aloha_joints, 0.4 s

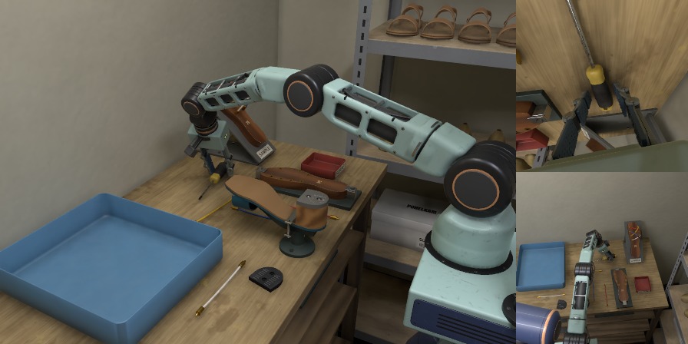R joints 11 71 -2 40 -25 62 79, 729 -259 26, 8 -44 -90, 98 18 -1, 49. Torso joints 359. Base. Camera 32 813 657, 42 -79 -45, -88 -47 0
[0.185, 1.240, -0.042, 0.693, -0.441, 1.078, 1.376, 0.36, 0.359, 0.000, 0.000, 0.000]

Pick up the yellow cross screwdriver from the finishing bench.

[0.185, 1.240, -0.042, 0.693, -0.441, 1.078, 1.376, 0.20, 0.359, 0.000, 0.000, 0.000]
